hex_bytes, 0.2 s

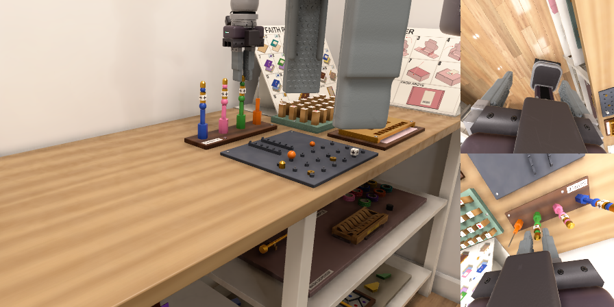R 36 160 1058, 1 100 -1, -83 0 -55, 22. L 66 49 273, 0 100 0, -15 0 99, 94. Base. Camera 303, 1 33 94, 100 -3 0

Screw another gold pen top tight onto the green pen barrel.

7FC8087F97FF7EA7F9E82800800800800800800000800800800
